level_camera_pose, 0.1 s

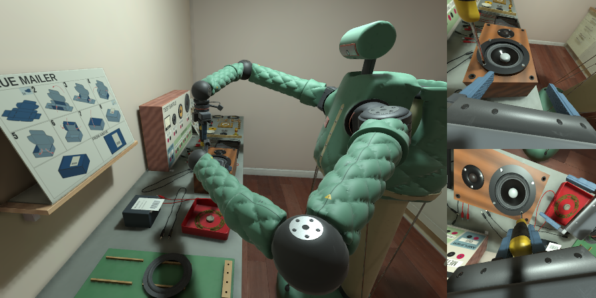R -95 343 951, 0 100 1, 42 1 -91, 29. L -23 459 861, 30 53 80, 94 0 -35, 110. Base. Camera 1443, 0 40 92, 100 -1 0
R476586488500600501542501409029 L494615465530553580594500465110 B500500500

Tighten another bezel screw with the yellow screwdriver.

R476586488500600500494500400019
